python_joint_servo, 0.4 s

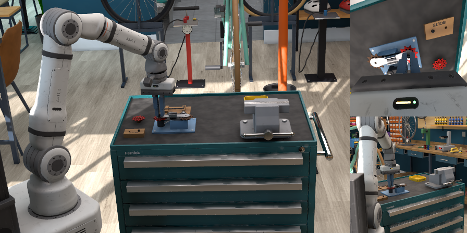R joints -1 11 110 0 59 -35, 510 8 69, 0 0 -100, -58 81 0, 7. Torso joints 454. Base. Camera -640 -1465 856, 58 71 -40, 75 -66 -6
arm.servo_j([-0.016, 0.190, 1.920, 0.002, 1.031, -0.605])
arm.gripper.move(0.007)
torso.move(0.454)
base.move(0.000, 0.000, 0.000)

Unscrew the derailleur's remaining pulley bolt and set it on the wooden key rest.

arm.servo_j([-0.016, 0.191, 1.919, 0.002, 1.033, -1.486])
arm.gripper.move(0.000)
